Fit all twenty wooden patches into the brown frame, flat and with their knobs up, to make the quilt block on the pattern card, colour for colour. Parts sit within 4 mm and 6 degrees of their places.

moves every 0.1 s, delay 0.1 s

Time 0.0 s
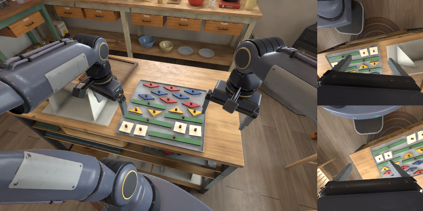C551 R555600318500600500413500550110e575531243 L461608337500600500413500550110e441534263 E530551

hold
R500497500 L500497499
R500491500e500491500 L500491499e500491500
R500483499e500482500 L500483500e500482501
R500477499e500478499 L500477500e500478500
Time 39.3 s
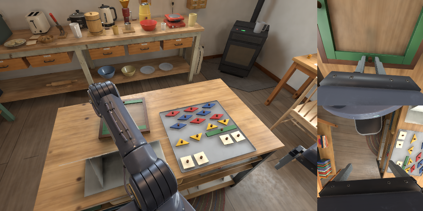C546 R594601278500600500452500588110e572532203 L416689407495600499518500402027e455591350 E562546

L500486500
L506479498500502500500
L518477496500506500500e506473493
L533479496500509499500
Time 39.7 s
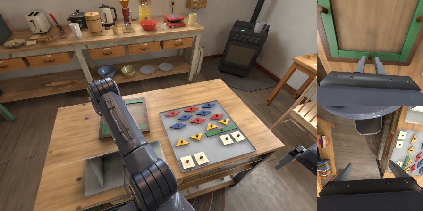C546 R594601278500600500452500588110e572532203 L420682406495600499514500401027e457583349 E562546

L545485494500510499500
L552492492500511500500
L556496492500512500500
L556498492500512499500
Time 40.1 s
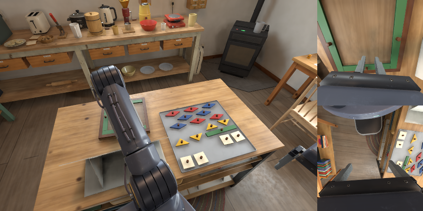C546 R594602278500600500452500588110e572532203 L445678404495600501495500400027e465570347 E562546

L556499492500512499500
L554499492499512499500
L556499492499512499500e518489499
L556500492500512499500e517490499
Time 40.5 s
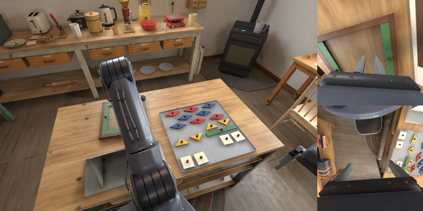C546 R594601278500600500452500588110e571532203 L466678401496600501479500402027e474563346 E562546

L554500492500512499500e518492500
L555499492500512499500e520494501
L556499493500512500500e520495502
L555499492499512500500
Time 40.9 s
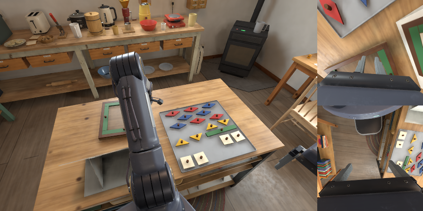C546 R594601278500600500452500588110e571532203 L490677398497600502462500408027e483560346 E562546

L555500492499512499500
L555500492500512499500
L554499492500511499500
L555499492500512499500
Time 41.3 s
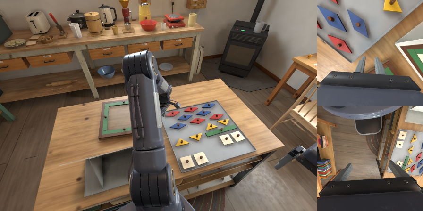C546 R594602278500600500452500588110e571532203 L515678395498600501446500416027e493560348 E562546

L554500492500512499500
L555500492500512500500
L556499493500512500500e524510507
L555499493499512499500
